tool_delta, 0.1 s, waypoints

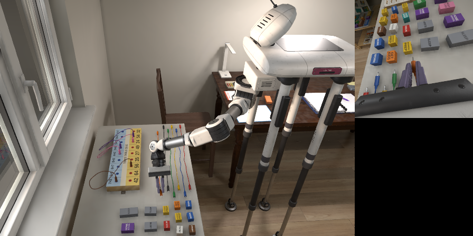R -58 1093 947, 11 67 -74, -99 0 -15, 11. Base. Camera 1907, 1 56 83, 100 -2 0

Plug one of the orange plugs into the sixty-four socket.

R520526457515477482490 B501499500
